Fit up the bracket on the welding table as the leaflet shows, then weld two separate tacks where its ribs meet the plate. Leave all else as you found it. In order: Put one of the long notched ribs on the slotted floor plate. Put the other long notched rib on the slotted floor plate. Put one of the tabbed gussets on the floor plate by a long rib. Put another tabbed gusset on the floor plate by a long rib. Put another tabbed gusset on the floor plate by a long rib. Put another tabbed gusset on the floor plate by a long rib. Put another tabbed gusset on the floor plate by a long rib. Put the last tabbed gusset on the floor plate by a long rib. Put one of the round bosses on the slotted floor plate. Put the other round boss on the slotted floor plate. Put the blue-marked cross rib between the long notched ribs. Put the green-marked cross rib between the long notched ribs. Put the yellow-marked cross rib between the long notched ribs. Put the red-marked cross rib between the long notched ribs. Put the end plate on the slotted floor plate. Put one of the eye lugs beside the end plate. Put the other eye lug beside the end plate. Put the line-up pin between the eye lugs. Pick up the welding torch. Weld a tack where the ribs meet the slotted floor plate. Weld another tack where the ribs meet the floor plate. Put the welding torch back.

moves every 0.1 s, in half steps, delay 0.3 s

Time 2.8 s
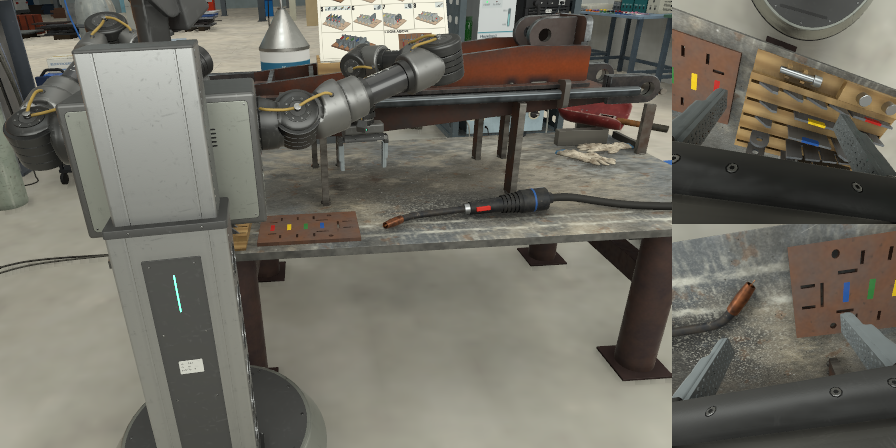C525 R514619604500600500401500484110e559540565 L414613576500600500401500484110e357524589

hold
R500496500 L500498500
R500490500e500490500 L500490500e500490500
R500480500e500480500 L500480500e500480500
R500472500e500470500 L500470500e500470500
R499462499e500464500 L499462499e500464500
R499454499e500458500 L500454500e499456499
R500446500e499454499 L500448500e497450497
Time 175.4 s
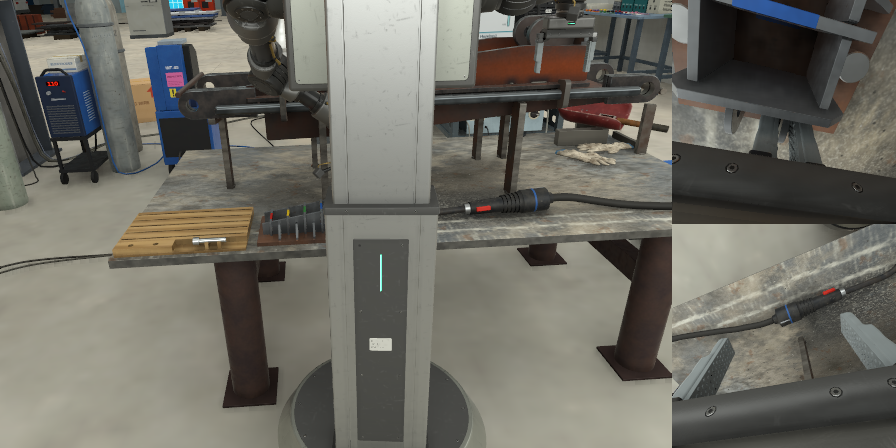C525 R641555593500600500400500507110e676476545 L501658613500600500493500600011e452551613

L499452499
L496418499
L487400496
L463408489501502501500e453442524
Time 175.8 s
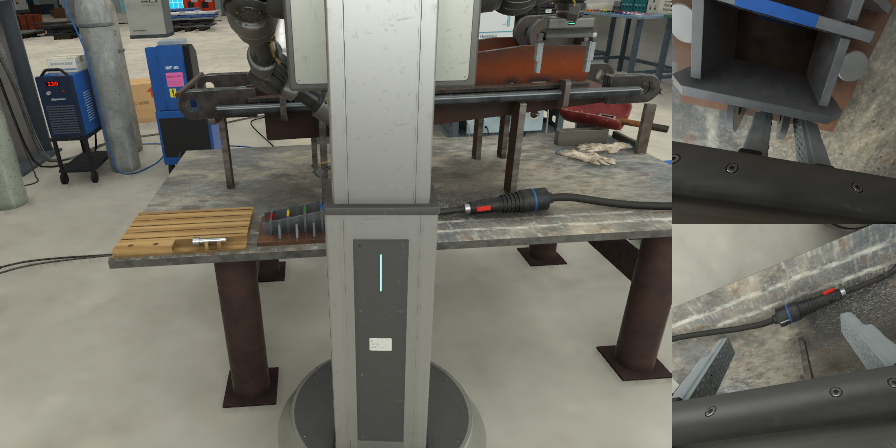C525 R641555593500600500400500507110e676476545 L501657613500600500493500600022e451550613

L435434477504500501500e435454511
L405464465507500501500e411474493
L384492458507500501512e392492475
L378512455507500501500e384504458
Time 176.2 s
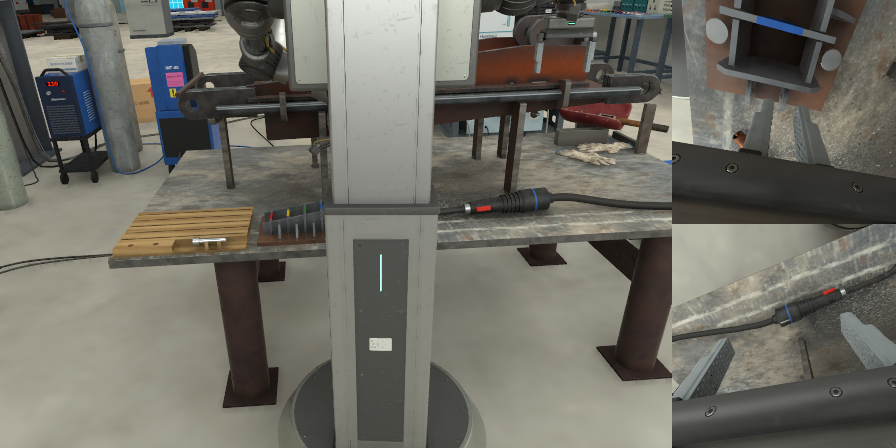C525 R641555593500600500400500507110e676476545 L498639612500600501494499600022e444540618

L378522455507500501500e381506446
L378526455507500501500e377504434
L378526455508500500500e377500420
L378526455508500500500e375492407
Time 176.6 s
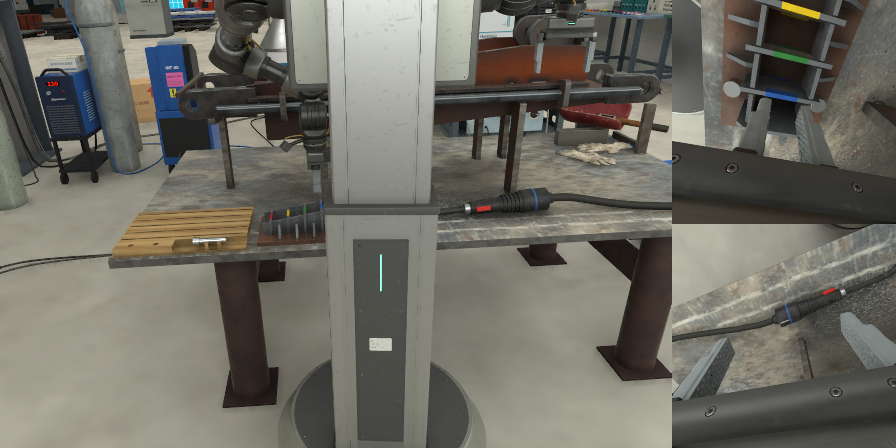C525 R641555593500600500400500507110e676476545 L480635606500600505494495600027e424537614

L380526456508500500500e382486397
L378526455508500500500e390480390
L380524456508500500500e404474390
L380524456508500500500
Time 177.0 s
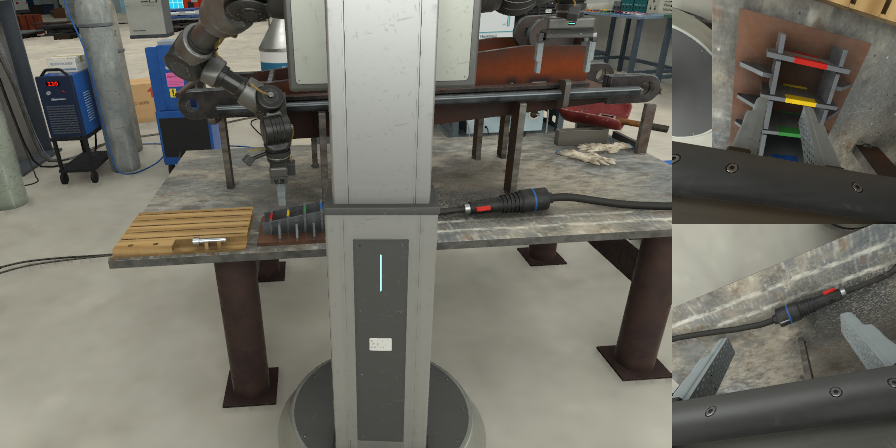C525 R641555593500600500400500507110e676476545 L452640596499599512494488599034e399537598

L378524458508500500500e431474388
L381524458511500500500
L383524459511500500500
L391526462508500500500
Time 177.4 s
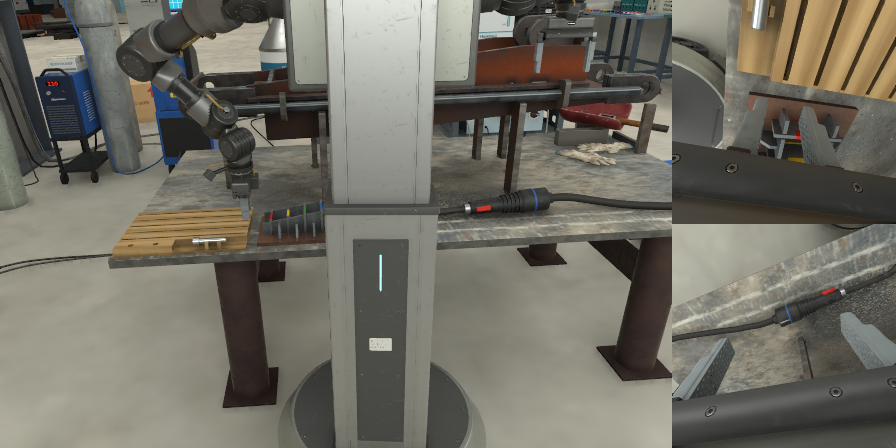C525 R641554593500600500400500507110e676476545 L430645588499599516494484598034e378532576

L412524469507500499500
L439522479
L462518487503500500500
hold
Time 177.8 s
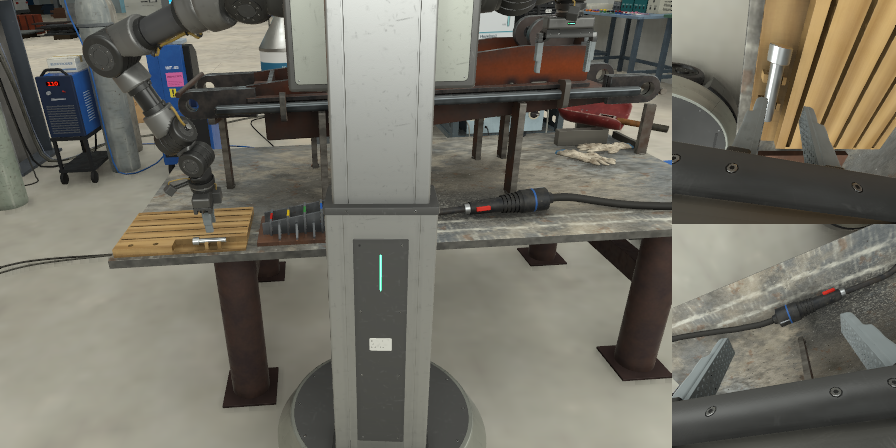C525 R641554593500600500400500507110e676476545 L403651578498597523494477597034e370528559

hold
hold
L500508503
L500518506
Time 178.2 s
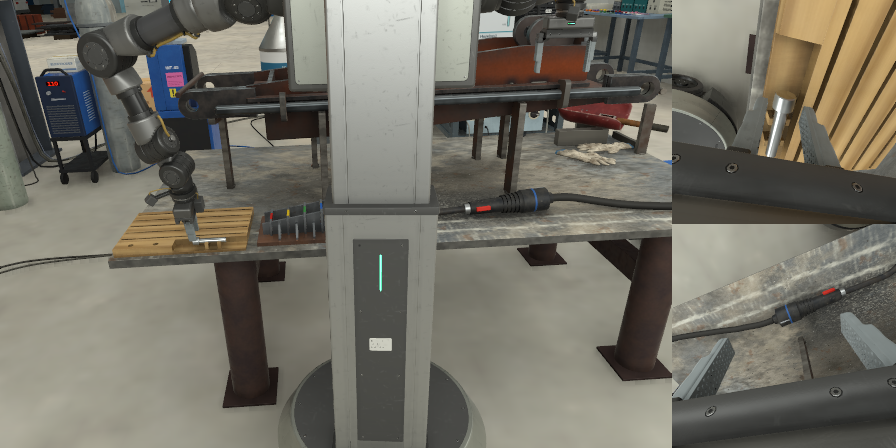C525 R641554593500600500400500507110e676476545 L394654575498597525494475596034e369528556

L500526508501498501500
L501528507
L500524506500500500500
L500518503500500500466
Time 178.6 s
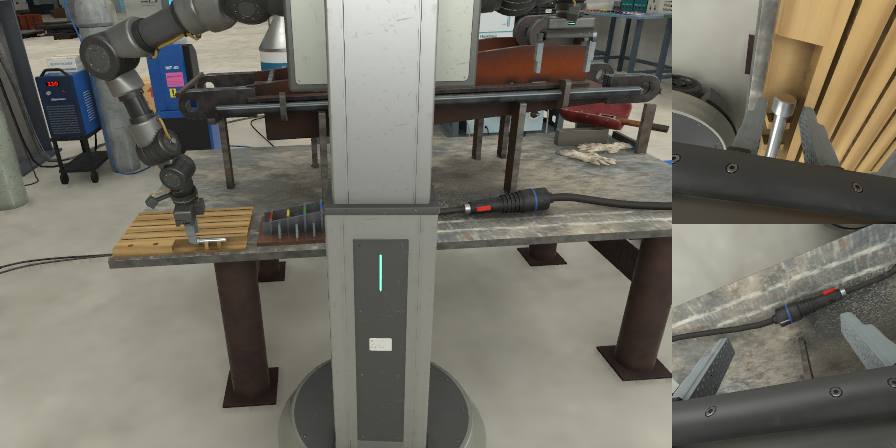C525 R641554593500600500400500507110e676476545 L394657576498597526493474596034e370530557

L500510503500500500500
hold
hold
hold
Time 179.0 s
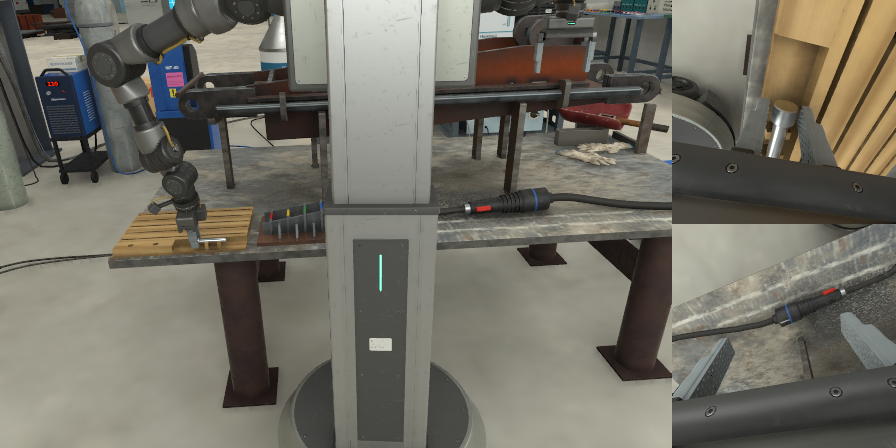C525 R641554593500600500400500507110e676476545 L394661577498597526493474596025e372534559

hold
Le499502490
L501502501e496504476
L500502500e494506469
Le494506466
Le496508467
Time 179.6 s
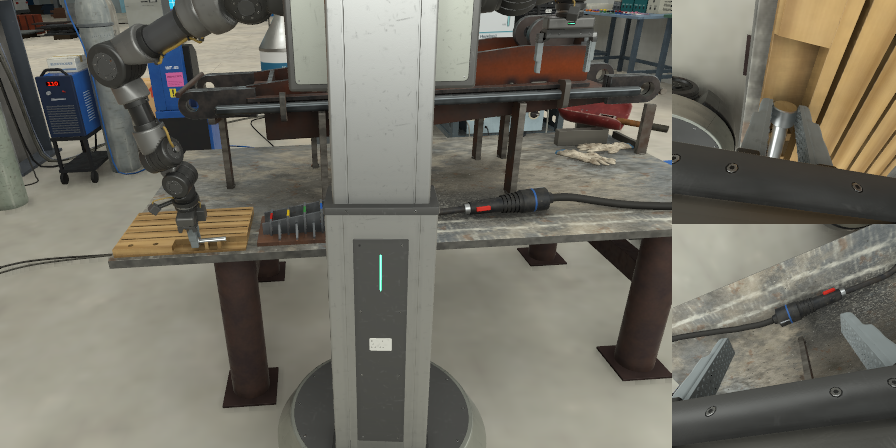C525 R641554593500600500400500507110e676476545 L394661577498597526493474596024e372534558

Le497508466
Le497506469
Le499508467
Le499510467
